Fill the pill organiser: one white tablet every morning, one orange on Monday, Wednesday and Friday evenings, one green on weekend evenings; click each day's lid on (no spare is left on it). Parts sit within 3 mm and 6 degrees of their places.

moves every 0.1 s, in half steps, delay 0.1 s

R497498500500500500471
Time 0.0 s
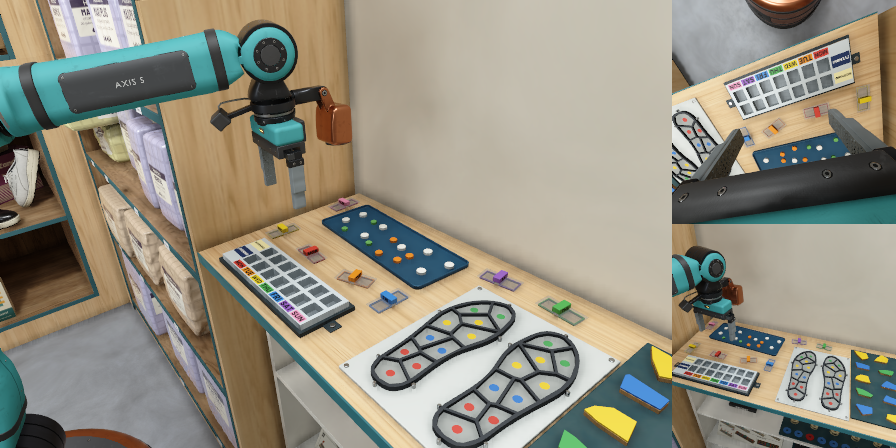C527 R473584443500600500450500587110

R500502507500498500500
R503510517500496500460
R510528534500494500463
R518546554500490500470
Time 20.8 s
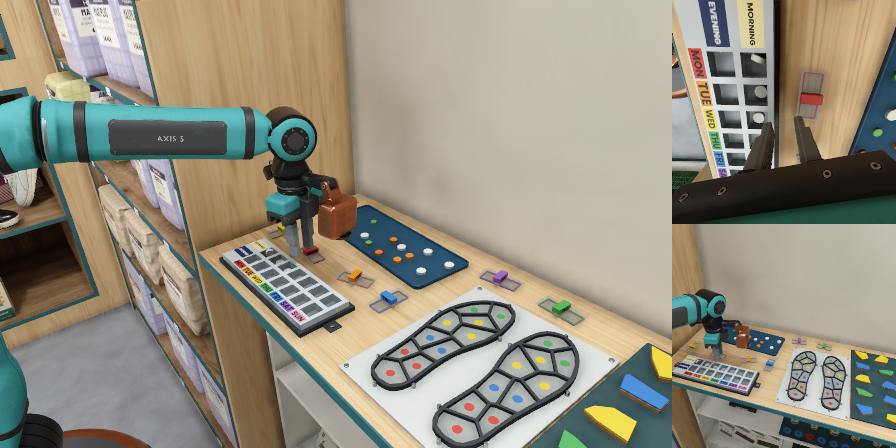C527 R480620461500600500563500578026

R600496584
R595502581
R589508575
R571514559
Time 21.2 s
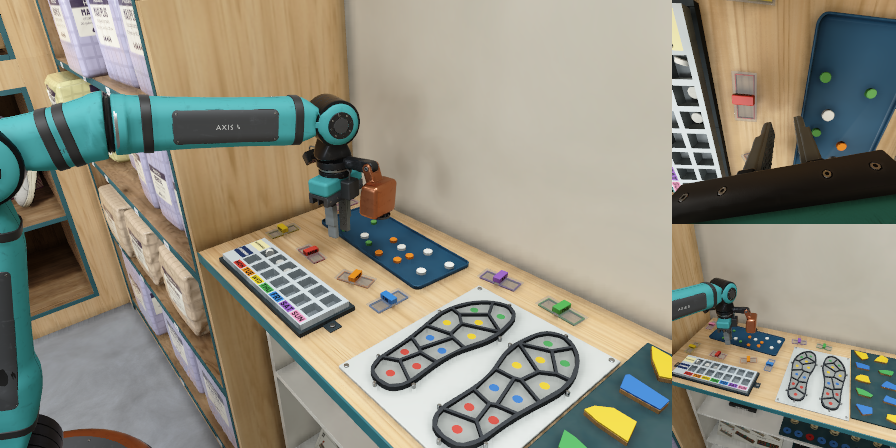C527 R498620476500600500563500578026

R547518540
R522516520
R507508507
hold
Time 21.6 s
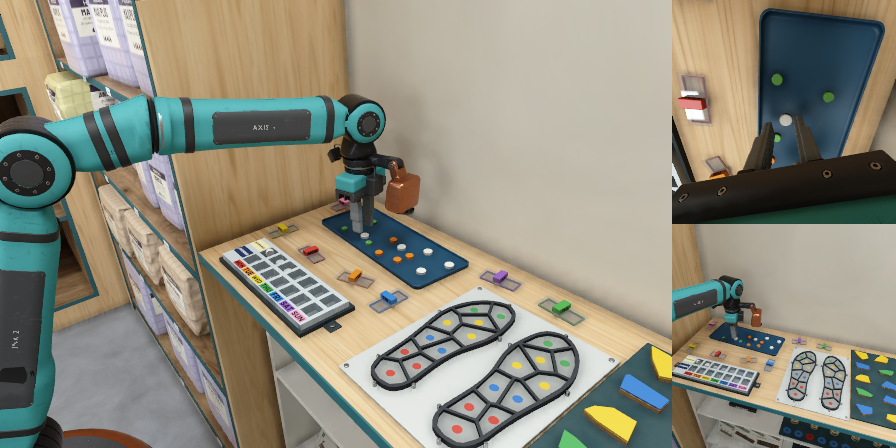C527 R507624483500600500563500578026

hold
hold
R498508499
R498516499
R498520499
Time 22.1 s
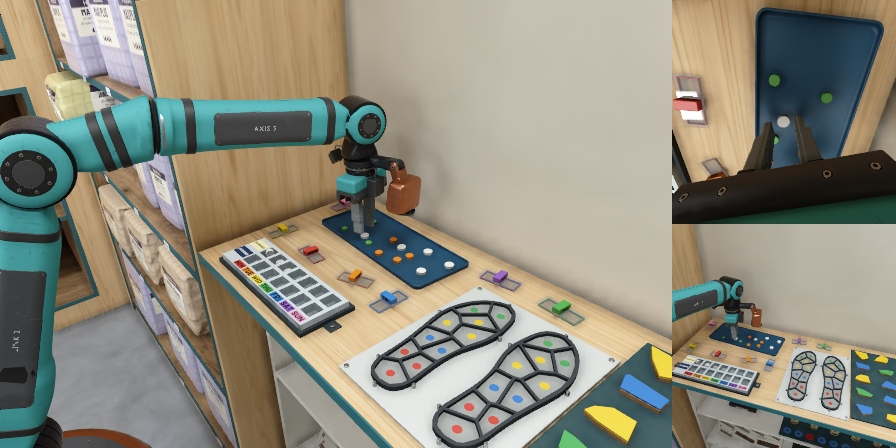C527 R507625483500600500563500578026

R498514499
R498508499
R498504499
hold
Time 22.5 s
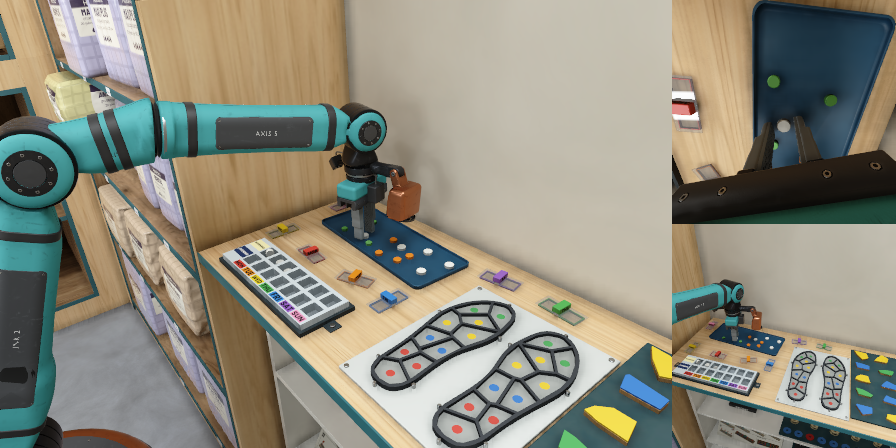C527 R507628483500600500563500578026

hold
R497498500500500500473
hold
hold
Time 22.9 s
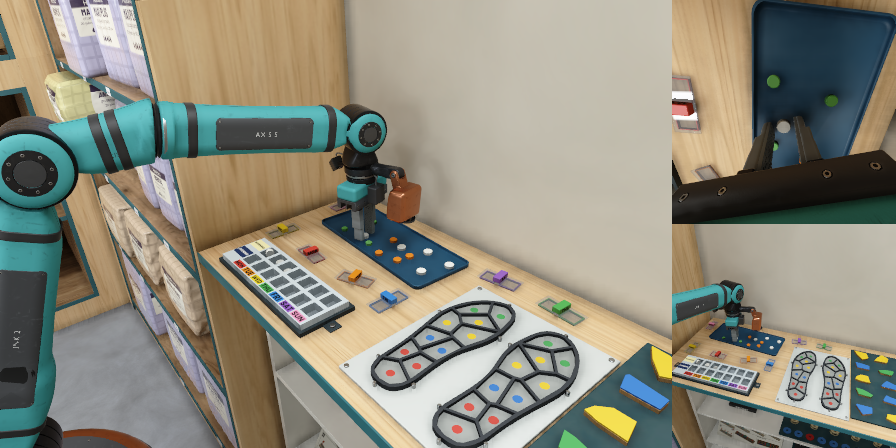C527 R507628483500600500563500578017

hold
R497488498
R493472493
R478458475
R457450450
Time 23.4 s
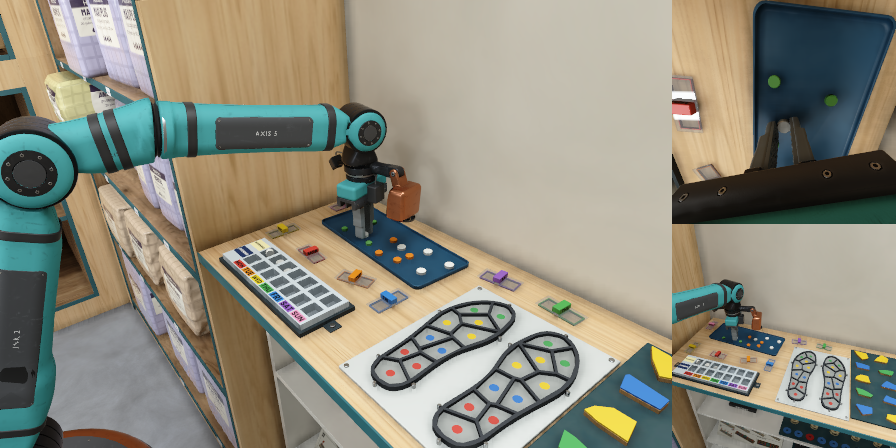C527 R506626483500600500563500578016

R433456424
R421470411
R417486403
R415496402
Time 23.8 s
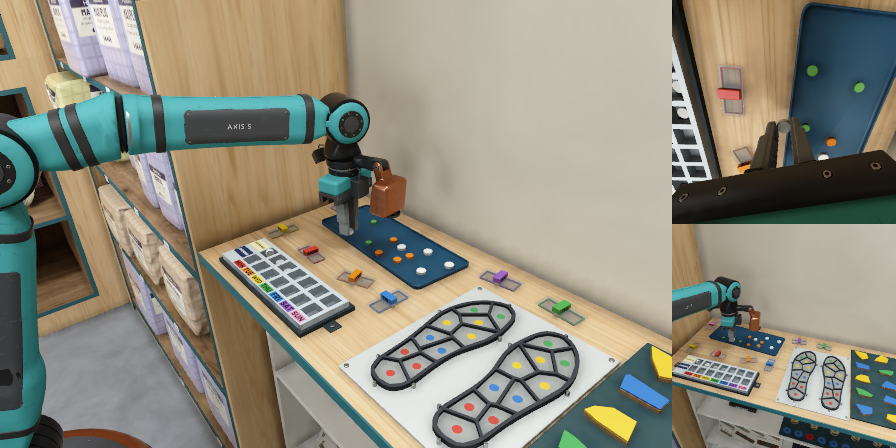C527 R495619470500600501563499578016

R417502403
R417504406
R426512417
R440518432
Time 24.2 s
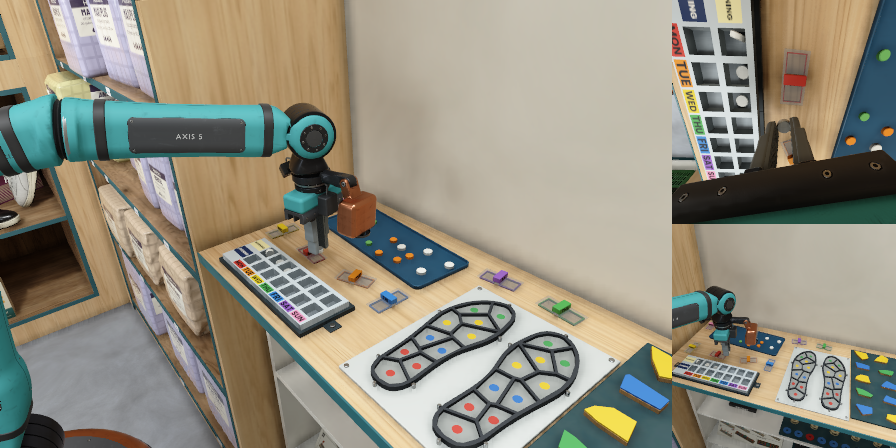C527 R480620452500600501563499578016

R459524454
R478524475
R491518491498500499500
R498508499
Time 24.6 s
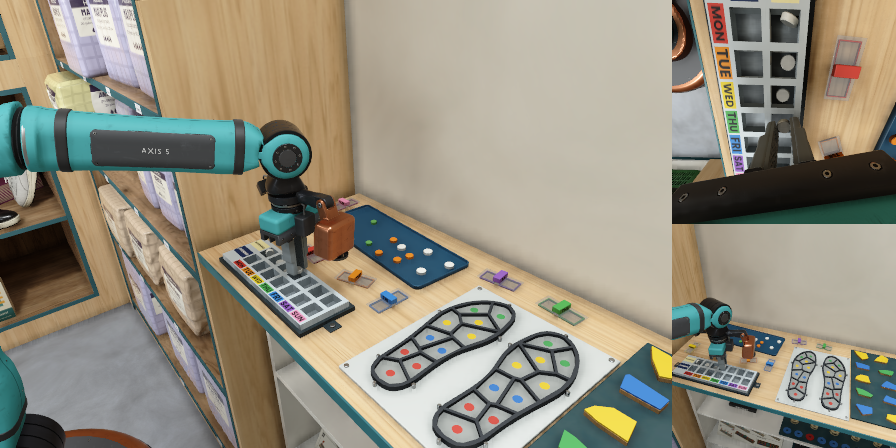C527 R474624445500600500563500578016

hold
hold
hold
R497498500500500500510
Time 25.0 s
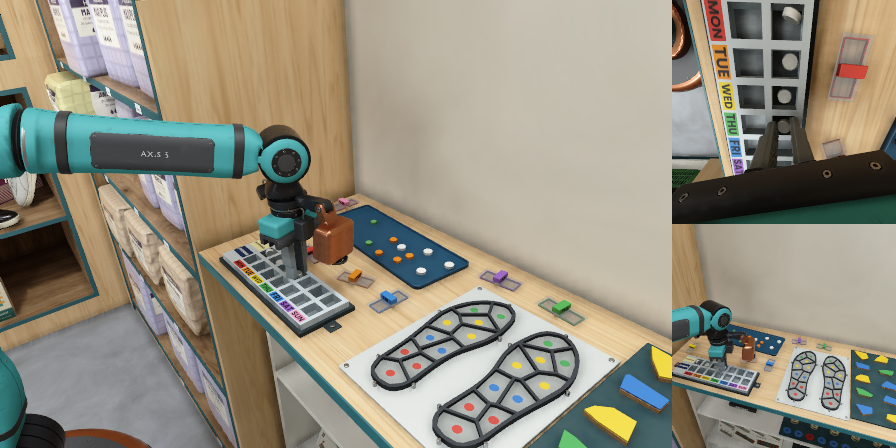C527 R474625445500600500563500578016

hold
hold
R498498499
R503492502
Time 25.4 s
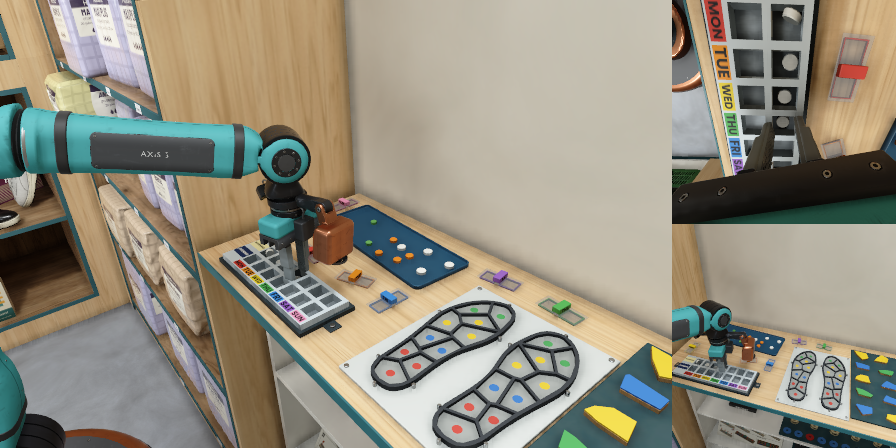C527 R474625445500600500563500578026

R513482506
R535474517
R564472530
R591478544
